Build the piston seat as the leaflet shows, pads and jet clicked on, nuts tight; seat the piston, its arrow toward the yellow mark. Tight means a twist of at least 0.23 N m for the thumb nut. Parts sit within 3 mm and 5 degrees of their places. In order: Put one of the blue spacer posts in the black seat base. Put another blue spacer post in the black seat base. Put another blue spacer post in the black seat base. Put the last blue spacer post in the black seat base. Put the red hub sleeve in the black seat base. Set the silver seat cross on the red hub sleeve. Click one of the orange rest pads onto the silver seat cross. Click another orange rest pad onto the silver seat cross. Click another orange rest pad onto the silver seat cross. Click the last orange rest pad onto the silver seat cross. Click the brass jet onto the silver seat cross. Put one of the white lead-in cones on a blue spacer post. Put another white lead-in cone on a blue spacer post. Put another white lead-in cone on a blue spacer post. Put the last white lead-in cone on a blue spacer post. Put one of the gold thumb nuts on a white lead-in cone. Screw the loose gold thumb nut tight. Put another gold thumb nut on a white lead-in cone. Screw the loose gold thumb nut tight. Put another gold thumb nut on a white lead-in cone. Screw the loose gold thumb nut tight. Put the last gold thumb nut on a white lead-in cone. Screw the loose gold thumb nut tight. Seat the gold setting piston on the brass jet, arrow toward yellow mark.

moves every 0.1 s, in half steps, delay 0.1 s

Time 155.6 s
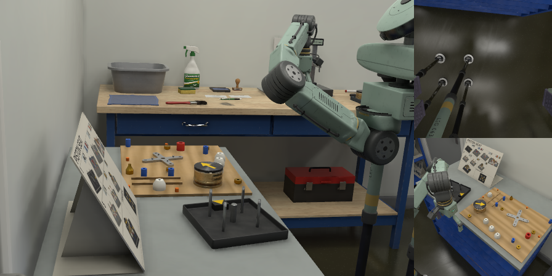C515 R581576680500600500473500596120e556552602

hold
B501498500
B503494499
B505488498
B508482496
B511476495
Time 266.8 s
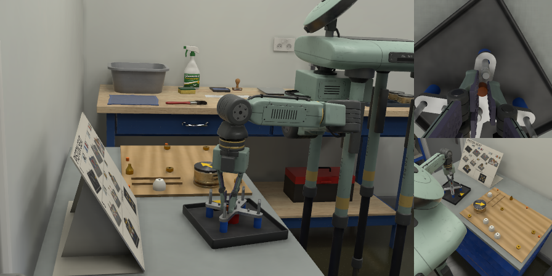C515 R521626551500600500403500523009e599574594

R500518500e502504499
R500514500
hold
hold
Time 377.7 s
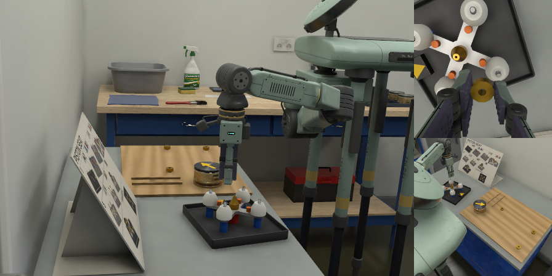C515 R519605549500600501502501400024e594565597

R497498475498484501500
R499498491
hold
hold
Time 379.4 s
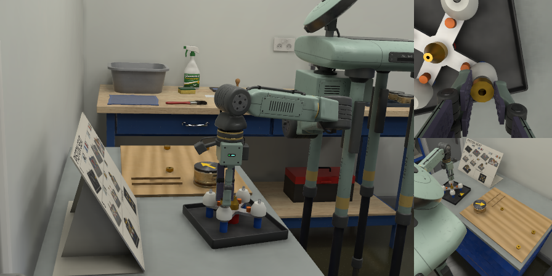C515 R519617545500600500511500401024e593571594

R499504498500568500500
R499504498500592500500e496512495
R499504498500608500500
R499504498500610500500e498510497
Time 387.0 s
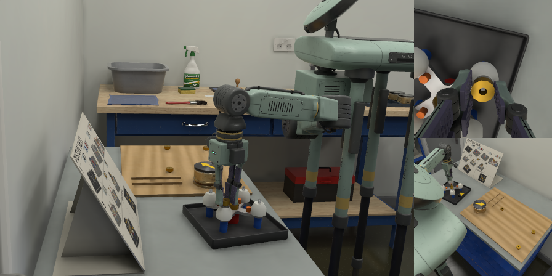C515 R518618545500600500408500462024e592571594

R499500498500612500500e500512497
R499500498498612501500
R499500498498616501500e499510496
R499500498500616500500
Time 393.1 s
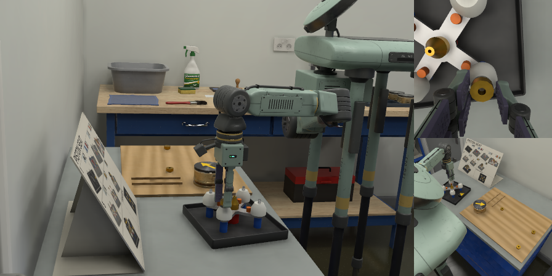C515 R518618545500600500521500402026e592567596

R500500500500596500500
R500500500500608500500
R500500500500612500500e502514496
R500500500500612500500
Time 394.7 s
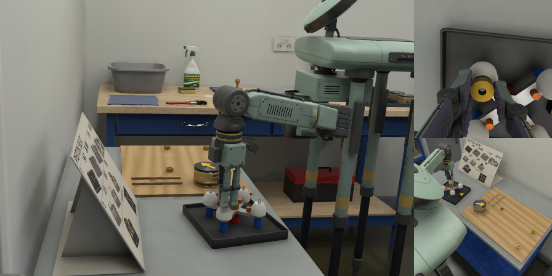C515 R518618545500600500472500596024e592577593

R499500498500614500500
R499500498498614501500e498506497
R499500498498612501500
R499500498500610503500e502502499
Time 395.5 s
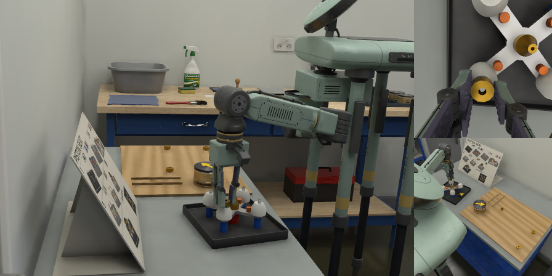C515 R519618545501600500597499526024e592580592

R497500500501612502500e500504500
R499500498501614502500
R499500498501610502500e500502500
R500500500498586501500
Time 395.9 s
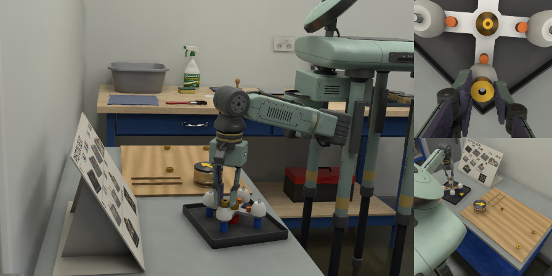C515 R518618545500600500586500449024e591581592

R500500500498556501500
R500500500500530500500
hold
hold
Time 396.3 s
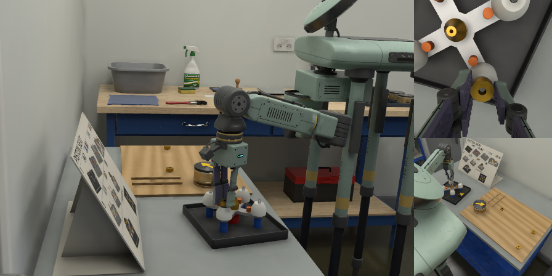C515 R518618545500600500563500422024e592581592

hold
R500500500500482500514
R500500500500462500507
R500500500500432500500e501494502
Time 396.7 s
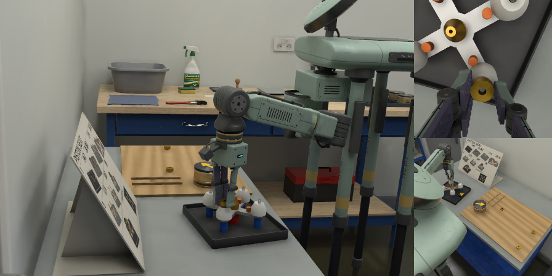C515 R518618545500600500566500425024e592581592

R500500500500406500500
R500500500500390500500e501492502
R498500501500386500500
R500500500500388500500e501492502
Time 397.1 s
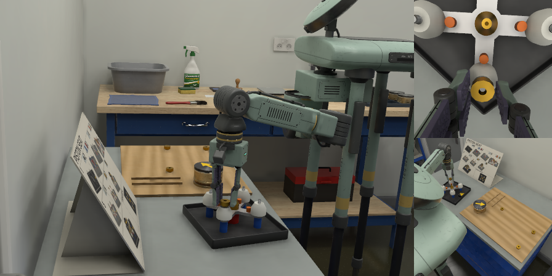C515 R518618545500600500599500485031e592580592

R500500500500388500500
R500500500500386500500e501490502
R501500502500386500500
R501500502500386500500e500492500
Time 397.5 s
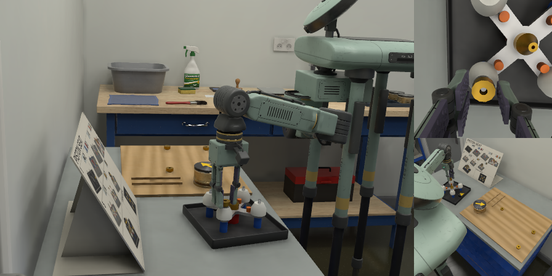C515 R518618545500600500586500551031e592579592

R500500500500388500500
R497500500500390500500e500490503
R498500501500388500500
R500498500500388500500e502488503
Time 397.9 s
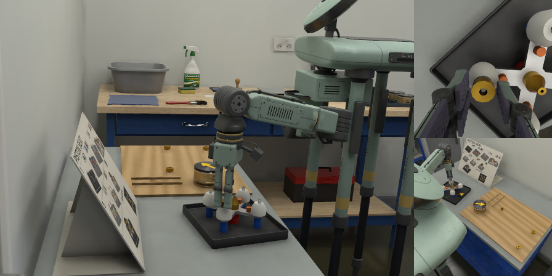C515 R518619545500600500513500599031e592577593

R500500500500390500500
R500500500500388500500e498490501
R498500501500388500500
R499500498500388500500e500488503
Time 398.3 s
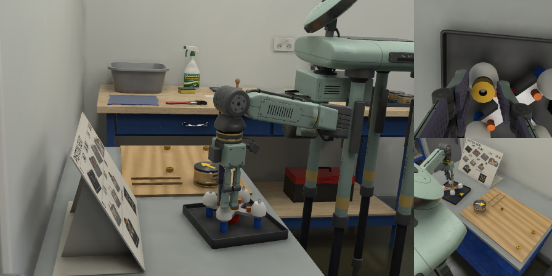C515 R518619545500600500439500579031e592576593

R499500498500386500500
R500500500500388500500e501486504
R500500500500386500500
R502500499500388500500e501486504
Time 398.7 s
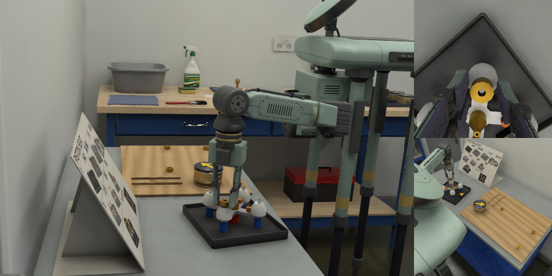C515 R518619545500600500401500511031e592573594

R500498500500388500500
R500500500500388500500e501486504
R500500500500386500500
R500500500500390500500e501486504
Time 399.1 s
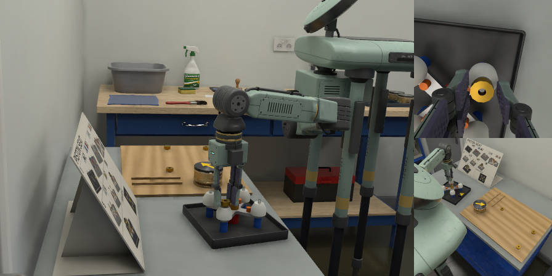C515 R518619545500600500423500437031e592571595

R502500499500390500500
R502500499500388500500e502484506
R502500499500392500500
R500498500500414500500
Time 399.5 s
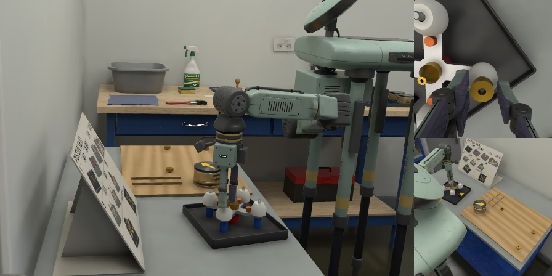C515 R518619545500600500490500400031e592568596

R500500500500446500487
R500500500500488500500
R500500500500526500500e501498502
R500500500500566500500
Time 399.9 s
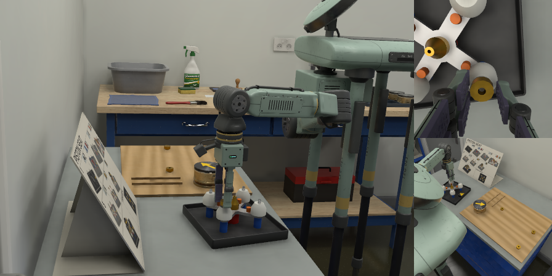C515 R518618545500600500518500402024e592568596

R500500500500596500500
R500500500500610500500e502514496
R500500500498612501500
R500500500500612500500e500510497
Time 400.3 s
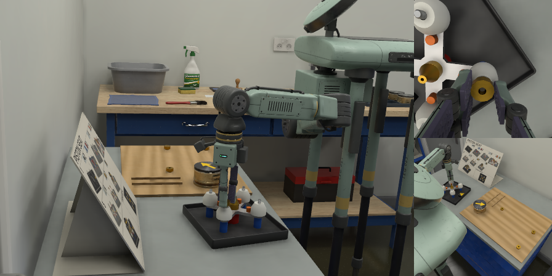C515 R518618545500600500463500407024e592570595

R500500500500614500500
R499500498500610500500e500514497
R499500498500612500500
R499500498500612500500e499508498
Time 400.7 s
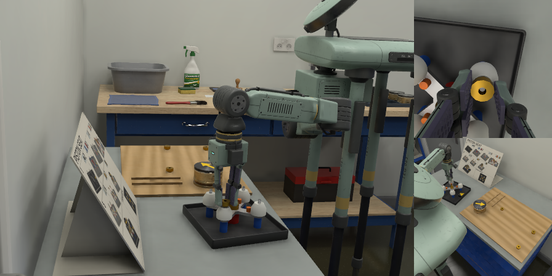C515 R518618545500600500404500471024e592573594

R499500498500614500500
R499500498498612501500e500508497
R499500498500614503500
R499502498500610503500e503508498
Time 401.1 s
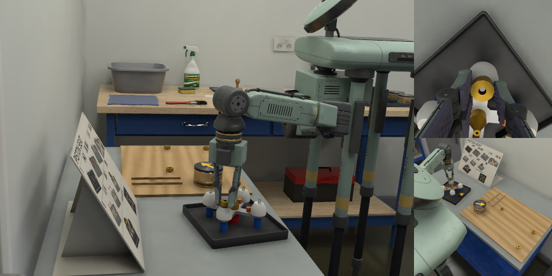C515 R518618545501600500408501539024e592575593

R499502498500614500500
R499502498500612500500
R499500498500612500500e499508498
R499500498500612503500
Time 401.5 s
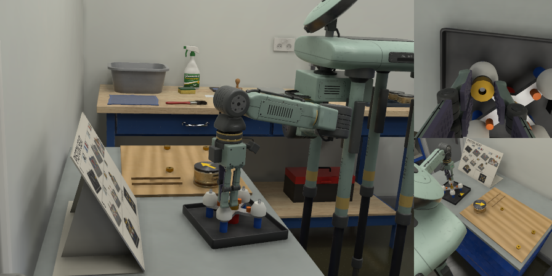C515 R519618545501600500472500596024e592577593

R499502498500614503500e500506497
R499500498500614500500
R497500500500614500500e497504500
R497502500500612500500
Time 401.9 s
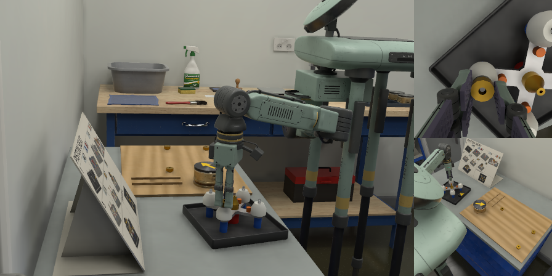C515 R519619545500600500541500591024e592579593

R497502500501612502500e500504500
R497502500501612502500
R499502498501614502500
R497500500500612503500e502506499
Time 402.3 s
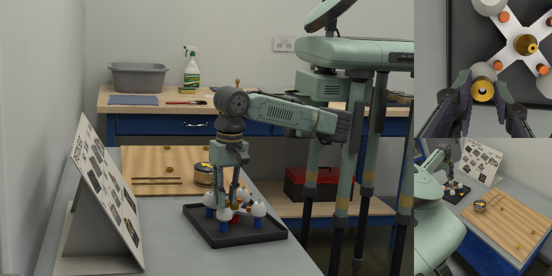C515 R519619545501600500597499526024e592580592

R498500501500612503500
R498500501500612500500e500502500
R498500501500606500500
R500500500500586500500
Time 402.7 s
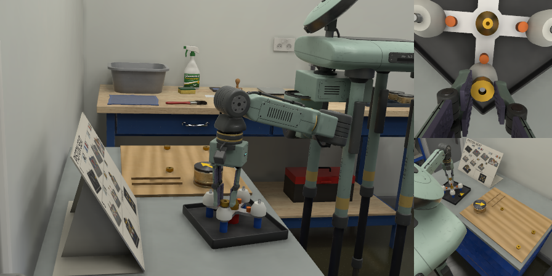C515 R518619545500600500591500458024e592581592

R500500500500558500500
R500500500500528500500e500496500
hold
hold
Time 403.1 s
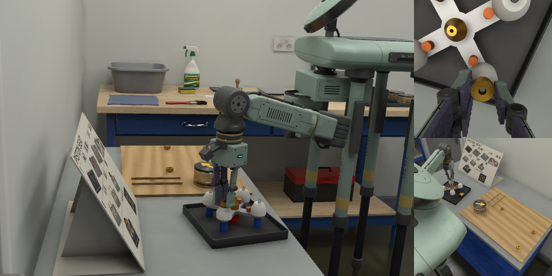C515 R518619545500600500563500422024e592581592

hold
R500500500500484500515
R500500500500462500507
R500500500500432500500e501496502
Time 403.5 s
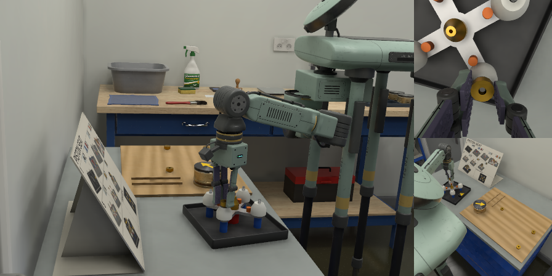C515 R518619545500600500568499427027e592581592

R500500500500404500500
R500500500500392500500e501494502
R500500500500386500500
R500500500500386500500e505490504
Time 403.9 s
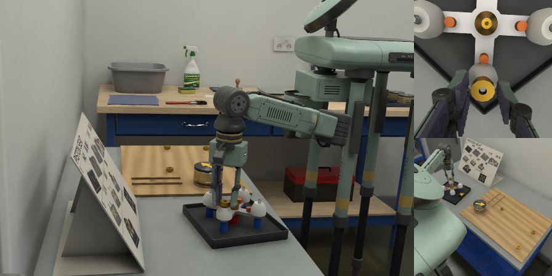C515 R518619545500600500599500485031e592580592

R501500502500390500500
R501500502500388500500
R500500500500386500500e501496502
R498500501500388500500
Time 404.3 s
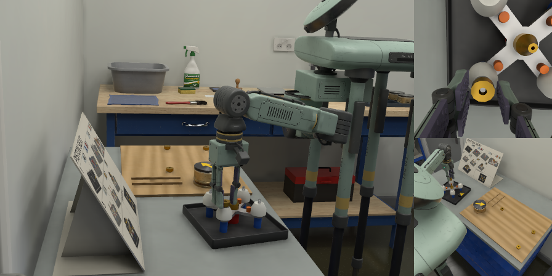C515 R518619545500600500580500560031e592579592

R500500500500388500500e501490502
R498500501500388500500
R500500500500386500500e502486503
R498500501500388500500
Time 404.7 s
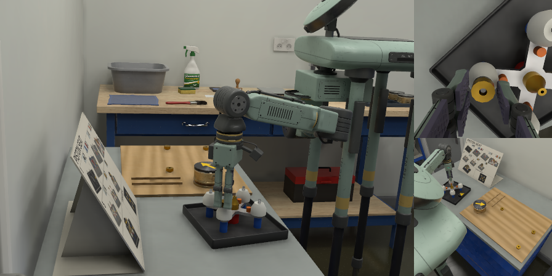C515 R518619545500600500523500597031e592578593

R500500500500388500500
R499500498500386500500e500492503
R499500498500388500500
R500498500500386500500e500488503
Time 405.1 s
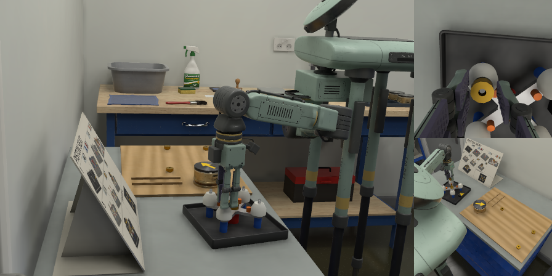C515 R518619545500600500438500579031e592576593

R500500500500388500500
R502500499500386500500e504486505
R500500500500390500500
R500500500500390500500e501486504
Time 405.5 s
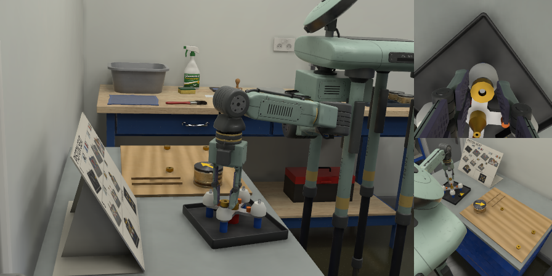C515 R518619545500600500401500511031e592574594

R497500500500390500500
R500500500500388500500
R502500499500388500500e501484504
R502500499500388500500
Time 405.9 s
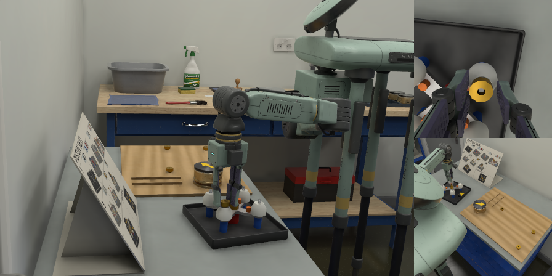C515 R518619545500600500416500446031e592572594

R500498500500388500500
R500500500500386500500e502486506
R502500499500394500500
R506500501500414500500
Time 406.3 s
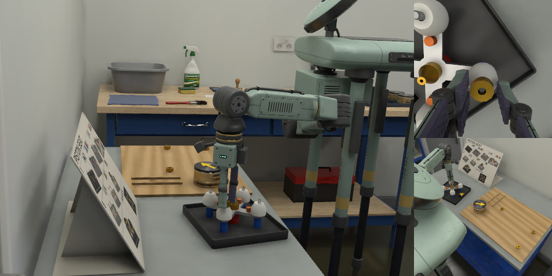C515 R518619545500600500480500402031e592569595

R508500504500444500482
R507500503500488500500
R504500499500526500500e503498500
R500500497500562500500
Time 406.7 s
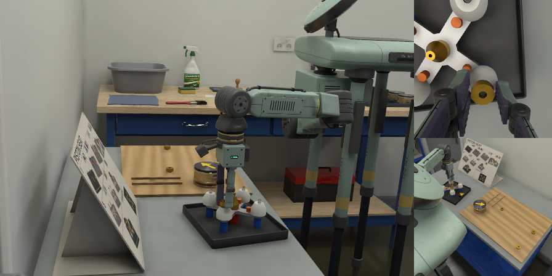C515 R519619545500600500518500402025e594568596

R500500497500588500500
R499500496500602500500e496514495
R499500496500604500500
R499500496500602500500
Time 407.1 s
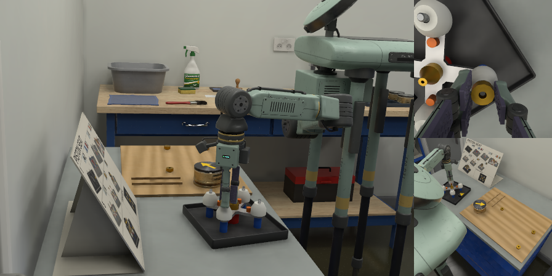C515 R519619545500600500458500409024e593570595

R496500495500602500500e495512496
R496500495500604500500
R496500495500602500500e497508500
R496500498500600500500
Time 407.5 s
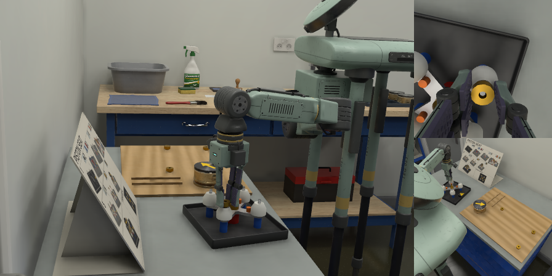C515 R519619544500600500412500453024e592573594

R496500498498604501500e495506496
R496500498498604501500
R494500499498604501500
R494500499500602500500e497508500
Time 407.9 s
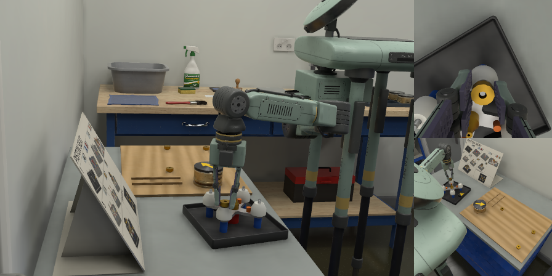C515 R518619544501600500405500530024e591575593

R494500499501604502500
R496500501500604503500e500508497
R496500501500598503500
R496500501498582501500e503502500
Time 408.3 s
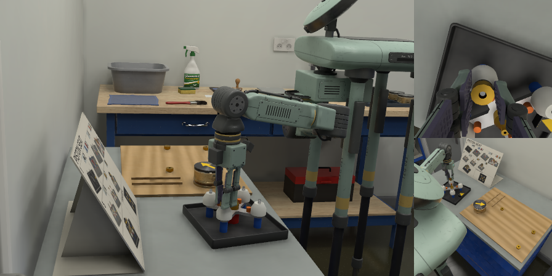C515 R518619545500600501448500585025e591577593

R494502499498558501500
R492502496500530503500
hold
hold
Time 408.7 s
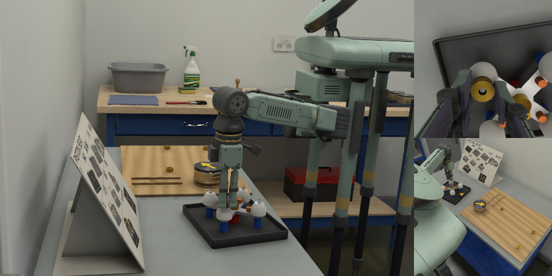C515 R518619545501600501480499598024e591577593

hold
R489500498498538504500
R488500501498572504500e502504499
R488502501498584504500e502502499
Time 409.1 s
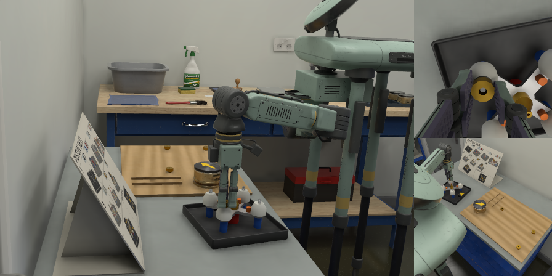C515 R519619545502600501488499599024e591578593

R490502503498570504500
R491502501500542503500
hold
hold
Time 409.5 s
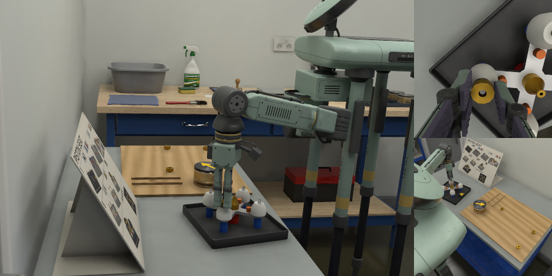C515 R518619545501600500534500594024e591578592

R493502500500502503500
R493502500500506503500
R494502502500518503500
R494502502500534503500
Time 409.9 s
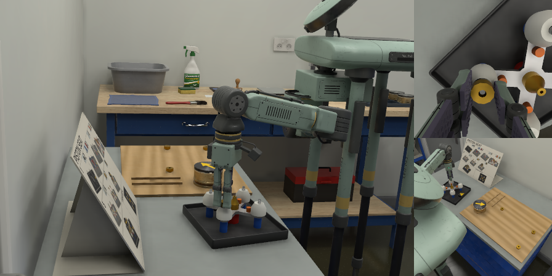C515 R518619545501600500536500593024e591578592

R494502502501550502500
R492502503501560502500e501502502
R494502505500566503500e503498500
R494502505500564503500
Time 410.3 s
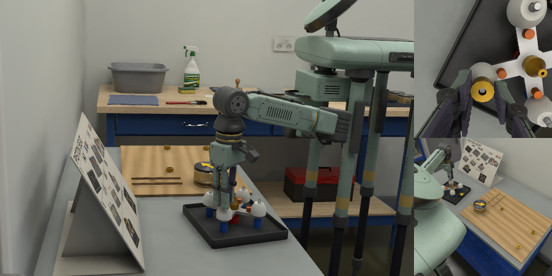C515 R519619545501600500570500571024e592579592

R493500507501558502500
R494500509503548500515
R495500506501530502514
hold
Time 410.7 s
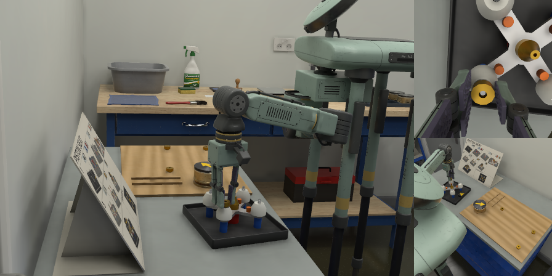C515 R518619546500600500589500545031e592580592

hold
hold
hold
R500482500
R500462503
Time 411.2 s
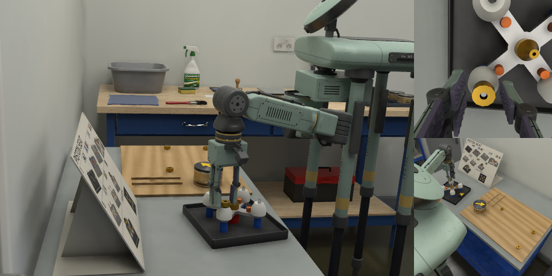C515 R518619546500600500589500545038e592580592

R495448514e489466505
R490452527500498500503e492466506
R486468535500490500500e501468509
R483488542500478500500e507468510
